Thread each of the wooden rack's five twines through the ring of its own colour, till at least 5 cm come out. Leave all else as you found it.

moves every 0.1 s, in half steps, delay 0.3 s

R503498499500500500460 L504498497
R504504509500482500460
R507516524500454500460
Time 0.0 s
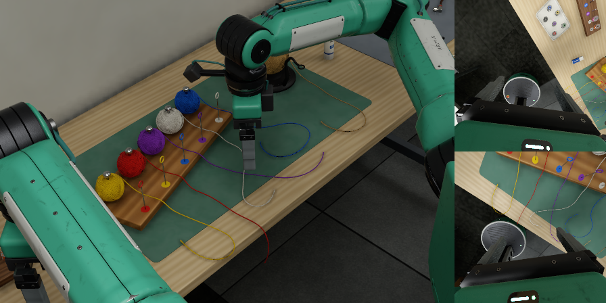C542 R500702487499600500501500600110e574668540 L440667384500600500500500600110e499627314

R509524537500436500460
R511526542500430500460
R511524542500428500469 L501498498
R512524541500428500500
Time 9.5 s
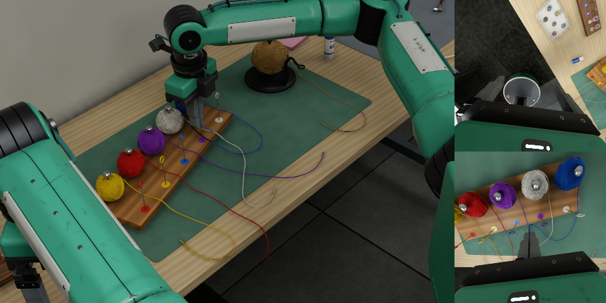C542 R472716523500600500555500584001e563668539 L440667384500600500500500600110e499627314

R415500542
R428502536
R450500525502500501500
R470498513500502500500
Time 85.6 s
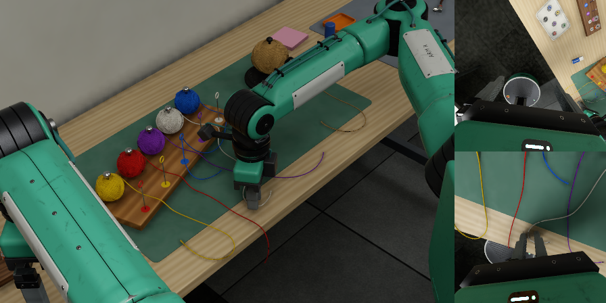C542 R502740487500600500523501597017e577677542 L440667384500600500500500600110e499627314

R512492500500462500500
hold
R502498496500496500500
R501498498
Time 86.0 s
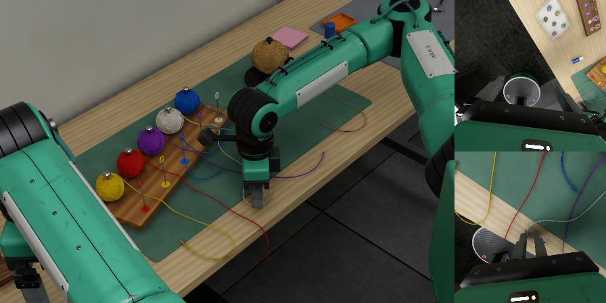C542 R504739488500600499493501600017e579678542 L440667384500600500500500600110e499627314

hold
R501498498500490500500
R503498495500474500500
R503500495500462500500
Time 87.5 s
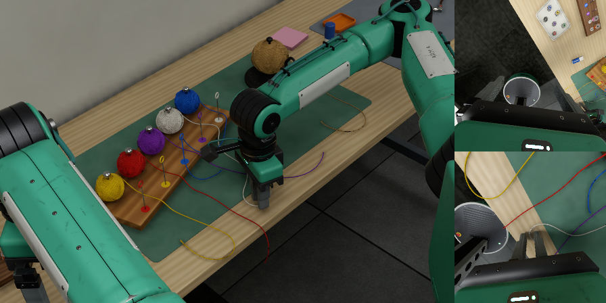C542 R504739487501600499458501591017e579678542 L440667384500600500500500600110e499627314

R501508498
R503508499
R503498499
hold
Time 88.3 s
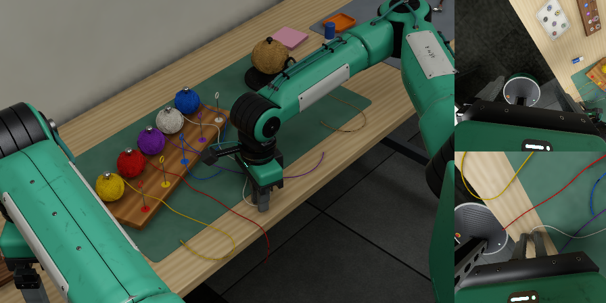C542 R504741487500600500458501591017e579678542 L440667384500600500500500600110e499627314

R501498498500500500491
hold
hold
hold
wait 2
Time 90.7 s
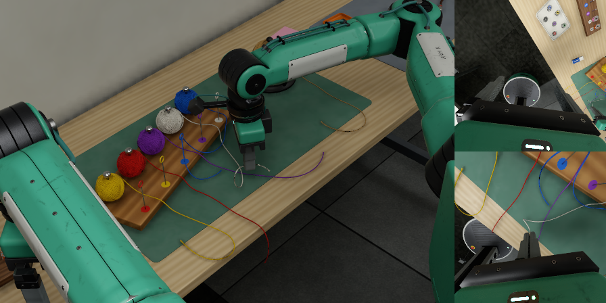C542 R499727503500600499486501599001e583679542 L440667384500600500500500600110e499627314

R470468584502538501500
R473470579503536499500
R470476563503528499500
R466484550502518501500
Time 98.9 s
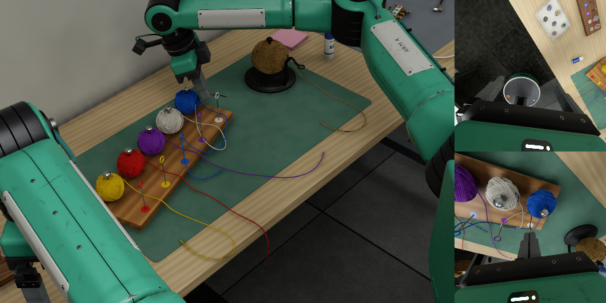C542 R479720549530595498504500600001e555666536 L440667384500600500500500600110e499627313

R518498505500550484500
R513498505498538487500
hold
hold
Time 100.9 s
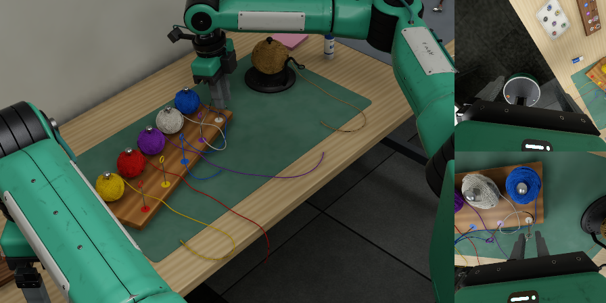C542 R488723547511599495542500591022e574675541 L440667384500600500500500600110e499627313

hold
hold
hold
hold
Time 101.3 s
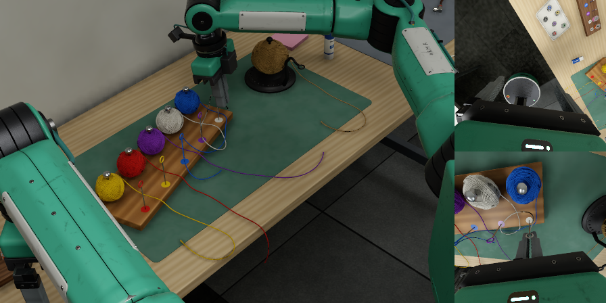C542 R487723547511599494542501591000e574675541 L440667384500600500500500600110e499627314

hold
R523512487503502504500
R545528477504502509500
R562536470505504512500
R564536467505506512500
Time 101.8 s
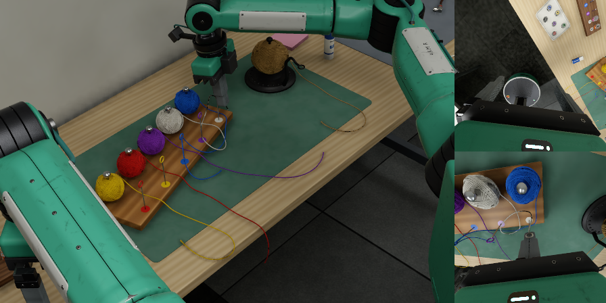C542 R487723547511599494542501591000e574675541 L440667384500600500500500600110e499627314

R558534468506506510500e571542496
R547530473504504509500e556536494
R527516485e530520496
R510504494e505508498
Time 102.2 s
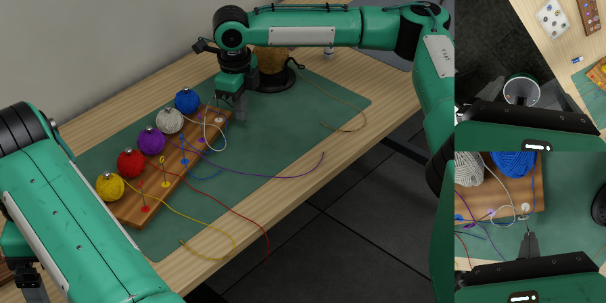C542 R499731541504600498545500589000e589683542 L440667384500600500500500600110e499627313

Re497500501
hold
hold
R503496499500500500517
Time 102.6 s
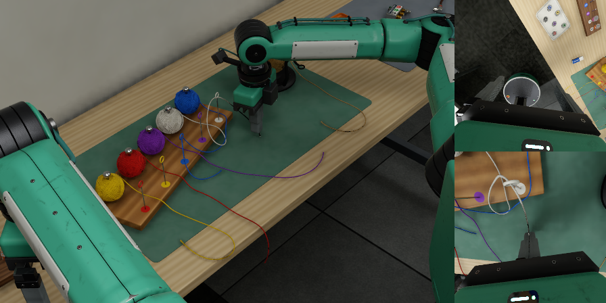C542 R505735538500600499546501589000e597688541 L440667384500600500500500600110e499627314

hold
hold
hold
R505494496500496500500
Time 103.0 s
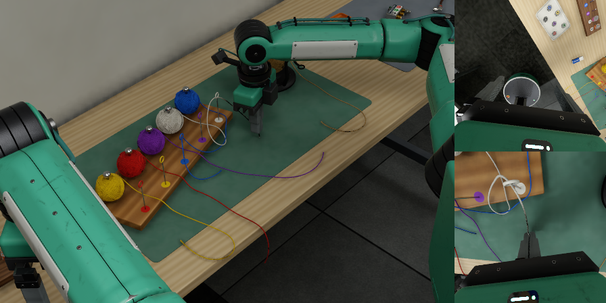C542 R505735538500600499547501589010e598688541 L440667384500600500500500600110e499627314

R517482486500478500500
R530472475500456500500
R543474464500442500500
R552482455500436500500e534522491
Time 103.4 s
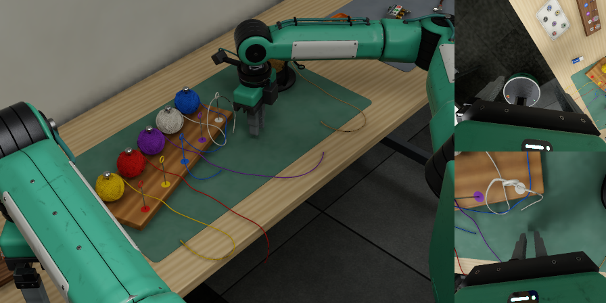C542 R505735538500600499546501589017e598688541 L440667384500600500500500600110e499627314

R555490450500434500500e538528489
R556496448500432500500e541524488
R557498449498432499500e541510488
R557500449498432499500e545500488
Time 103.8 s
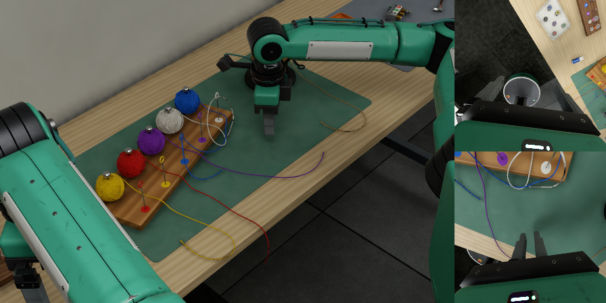C542 R513731531500600500508500600017e604692539 L440667384500600500500500600110e499627314

R554510452498434499500e545490488
R548524458498438499500e545488488
R538528468498446499500
R528526479500458500500
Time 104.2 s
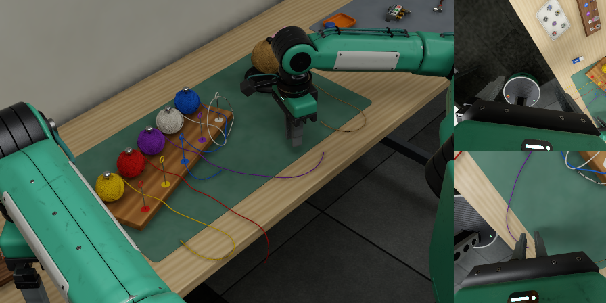C542 R525731520500600500458500591017e614695537 L440667384500600500500500600110e499627314

R517516486500476500500
hold
hold
hold
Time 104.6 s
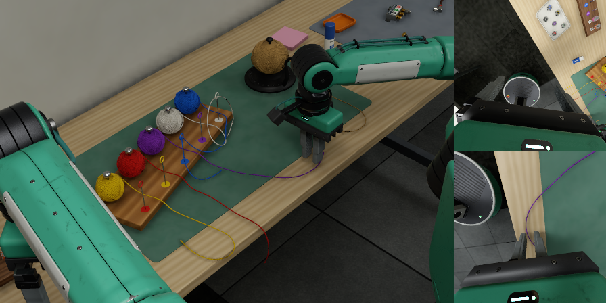C542 R533736513500600500426500567017e622693534 L440667384500600500500500600110e499627314

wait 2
R502500496
R502502496
R502506496
R502508496
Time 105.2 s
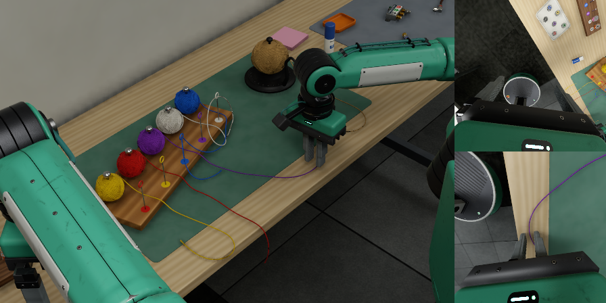C542 R533737513501600499424501565017e623693534 L440667384500600500500500600110e499627314

R503508499
R503508499
R501508498
R502508496
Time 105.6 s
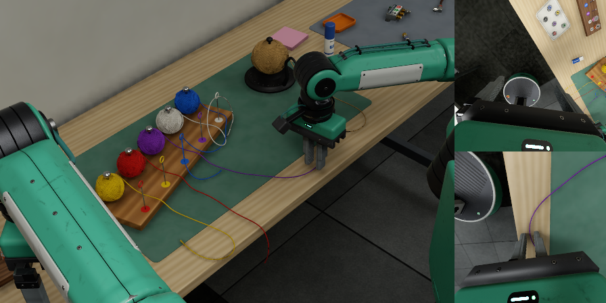C542 R533739512501600500424501565017e623693534 L440667384500600500500500600110e499627314

R501508498
R503508499
R503498499
hold
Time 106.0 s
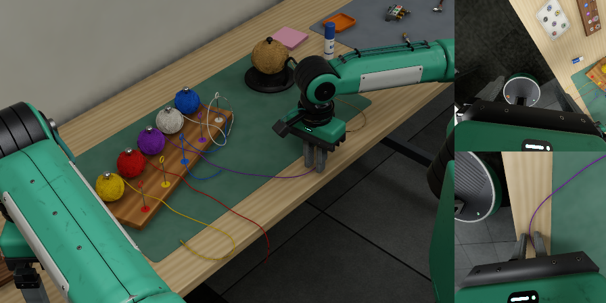C542 R533741512501600499424501565017e623693534 L440667384500600500500500600110e499627314

hold
hold
hold
R501498498
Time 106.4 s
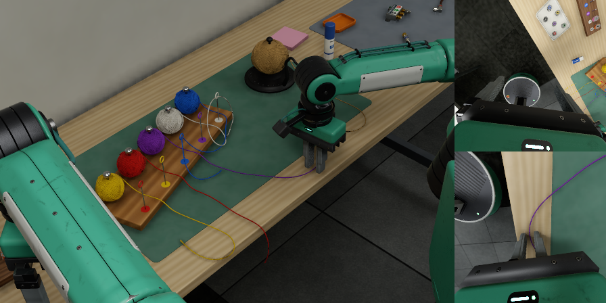C542 R533741512500600499424501565017e624693533 L440667384500600500500500600110e499627314

R501498498500500500491
hold
hold
hold
hold
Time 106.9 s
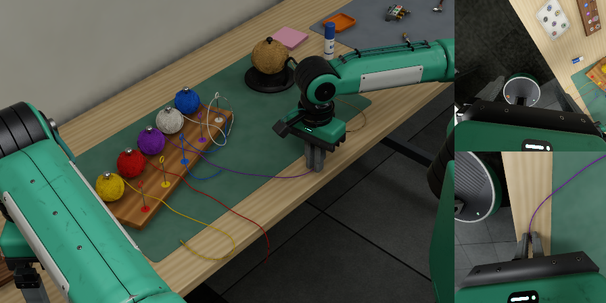C542 R533741512500600499424501565006e623693534 L440667384500600500500500600110e499627314

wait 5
R501500498
hold
hold
R501500498500500500497
hold
hold
hold
hold
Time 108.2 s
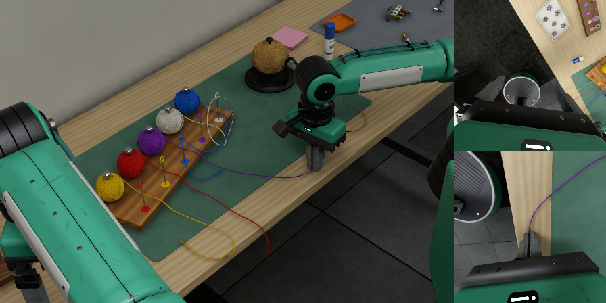C542 R533741512500600499424501565001e623693534 L440667384500600500500500600110e499627314

hold
R483476502500514500500
R466454504500530500500
R454444505500538500500
R449444506500542500500
R432452508502550501500e421480523
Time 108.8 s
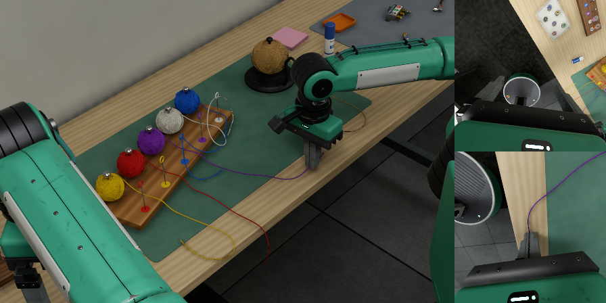C542 R531738513500600499429501570001e622692534 L440667384500600500500500600110e499627314

R416464508502554501500e408472522
R406468510500558500500e401466519
R401468510500560500500
R401466510502562501500
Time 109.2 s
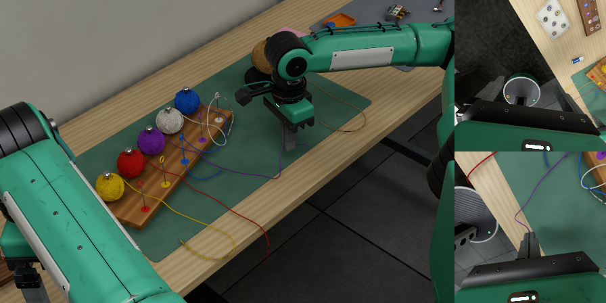C542 R518728515500600499457501590001e608688539 L440667384500600500500500600110e499627314

R402466508502562501500
R404468509502562501500
R406470510502558501500
R412478518502540501500e421464486
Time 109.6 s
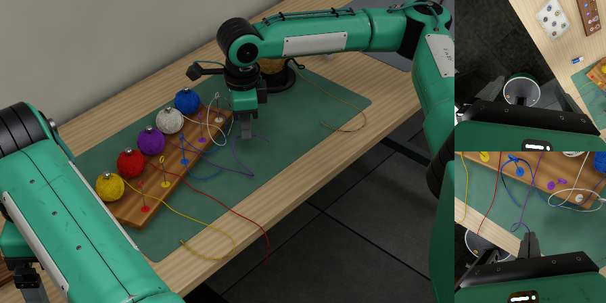C542 R496721517500600499500501600001e587681542 L440667384500600500500500600110e499627314

R418490528502522501500e426470485
R417496539e428474481
R412502548501502503500
R410502548
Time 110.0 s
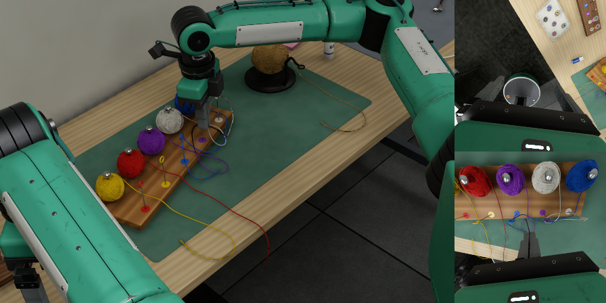C542 R474716522501600499537501593001e564672539 L440667384500600500500500600110e499627314

R412504548
R422502542
R437502536502498501500
R456500526501496498500
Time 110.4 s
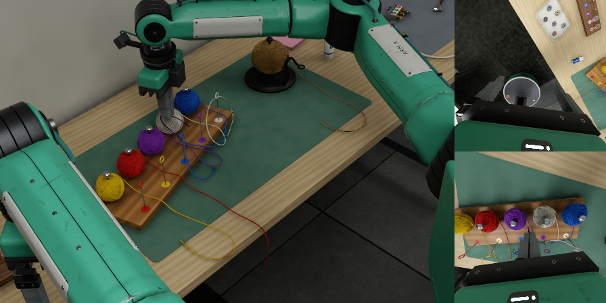C542 R457716531500600499538501593001e552669536 L440667384500600500500500600110e499627313

R479500514499492493500
R515498494496480477500
R544496478493470462500
R560496469491464454500e464490474
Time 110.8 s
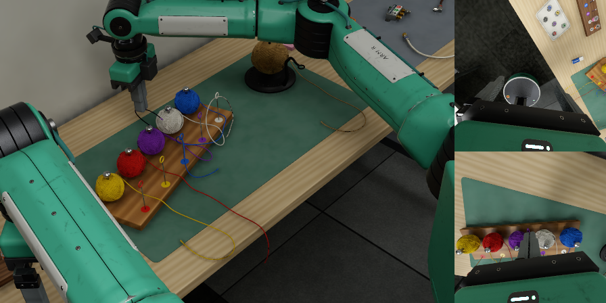C542 R444717538503600498536501593001e535667527 L440667384500600500500500600110e499627313

R564498471491464454500e467494477
R553504486493476467500
R538512502496488482500
R521510507
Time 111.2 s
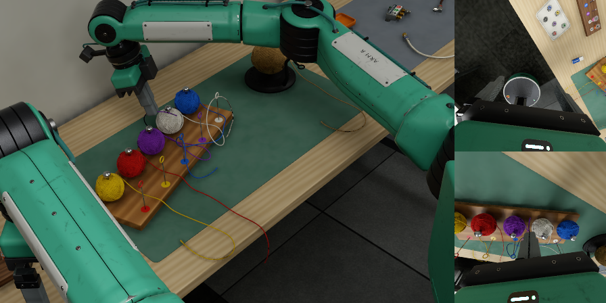C542 R454717533533594496512500599001e529666523 L440667384500600500500500600110e499627313

R511502501
hold
hold
hold
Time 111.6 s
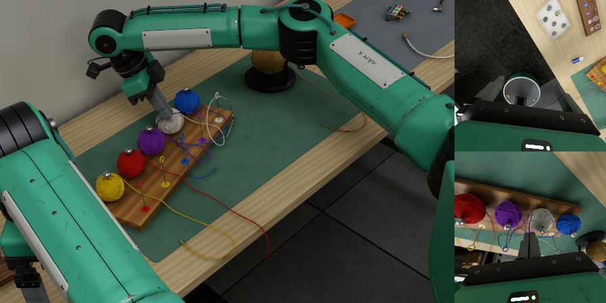C542 R459719533541591497507501600001e530667524 L440667385500600500500500600110e499627313

hold
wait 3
R506498494501500487500
R507500492499500477500e449484460
R504500493499500481500e458480464
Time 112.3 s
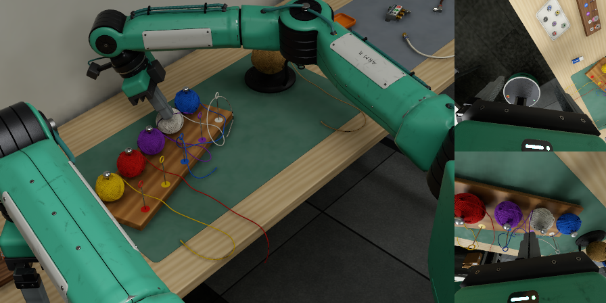C542 R459719533541591497507501600001e530667524 L440667384500600500500500600110e499627313

Re480490482
hold
R503496499
hold
